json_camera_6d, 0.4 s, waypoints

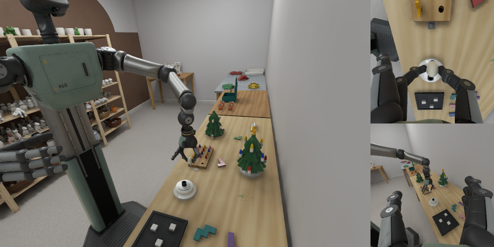R -320 55 413, 73 -25 64, 69 28 -67, 126, tips 0 -75 145, 23 74 147, 0 74 147, -23 74 147. L 24 186 901, 9 91 41, 90 11 -43, 19, tips 0 19 145, 23 -90 140, 0 -18 146, -23 -90 140. Base. Camera 688, -9 -90 -42
{"right": {"position": [-0.320, 0.055, 0.413], "rotation": [0.014, -0.927, -0.374, 0.687, 0.281, -0.670], "gripper": 0.126, "thumb": [0.000, -0.075, 0.145], "index": [0.023, 0.074, 0.147], "middle": [0.000, 0.074, 0.147], "ring": [-0.023, 0.074, 0.147]}, "left": {"position": [0.024, 0.186, 0.901], "rotation": [0.431, -0.408, 0.805, 0.898, 0.106, -0.428], "gripper": 0.019, "thumb": [0.000, 0.019, 0.145], "index": [0.023, -0.090, 0.140], "middle": [0.000, -0.018, 0.146], "ring": [-0.023, -0.090, 0.140]}, "base": [0.000, 0.000, 0.000]}

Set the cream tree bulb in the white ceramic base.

{"right": {"position": [-0.320, 0.055, 0.413], "rotation": [0.015, -0.928, -0.373, 0.687, 0.281, -0.670], "gripper": 0.126, "thumb": [0.000, -0.075, 0.145], "index": [0.023, 0.074, 0.147], "middle": [0.000, 0.074, 0.147], "ring": [-0.023, 0.074, 0.147]}, "left": {"position": [0.004, 0.197, 0.872], "rotation": [-0.004, -0.415, 0.910, 0.996, -0.079, -0.032], "gripper": 0.005, "thumb": [0.000, 0.009, 0.142], "index": [0.023, -0.090, 0.140], "middle": [0.000, -0.003, 0.140], "ring": [-0.023, -0.090, 0.140]}, "base": [0.000, 0.000, 0.000]}
